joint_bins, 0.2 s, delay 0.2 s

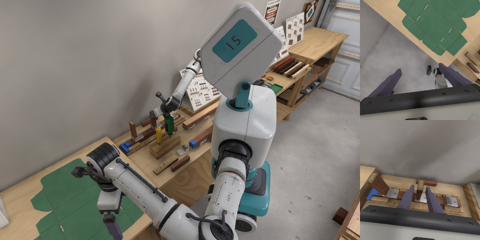R joints 106 33 -128 113 -133 76 -59, 562 -241 166, 63 -33 -70, -47 -88 0, 39. L joints 4 110 14 105 114 -101 38, 346 455 358, 0 0 -100, 33 -94 0, 128. Torso joints 356. Base. Camera 63 718 1020, 25 -72 -64, -95 -32 -1

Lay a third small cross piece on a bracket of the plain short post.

133 129 131 138 133 135 130 78 128 128 128 128 128 128 128 255 128 128 128 128
